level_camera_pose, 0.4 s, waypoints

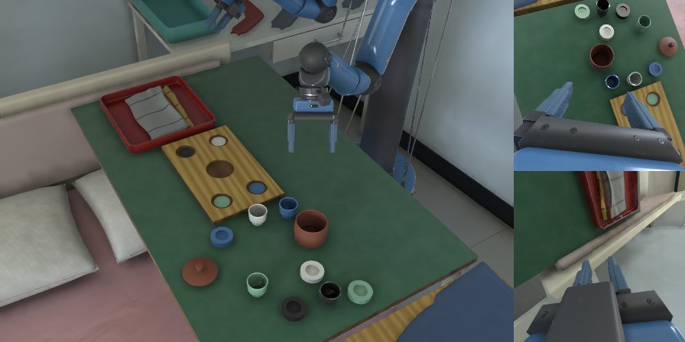R -135 921 1743, -61 75 -27, -69 -67 -29, 33. L 156 901 1083, 1 88 -47, -100 0 -2, 94. Base. Camera 1097, 1 67 74, 100 -2 0
R466730686439575473431433471033 L539725521501588453400500498094 B500500500

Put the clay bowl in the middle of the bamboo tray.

R467730685439575473432433471033 L539726520501588453400500498094 B489584462
